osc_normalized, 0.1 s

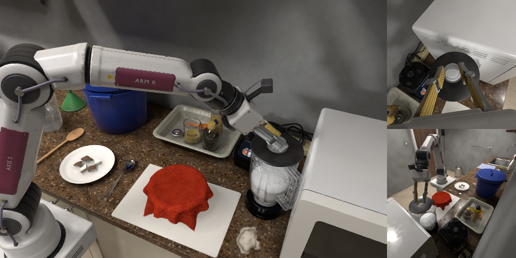R 419 -568 301, 41 -59 -70, -82 -57 0, 37. Camera -200 -629 807, 70 34 -63, 43 -90 -1

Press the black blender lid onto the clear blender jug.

[0.008, 0.001, -0.003, 0.000, 0.000, 0.000, 0.62]
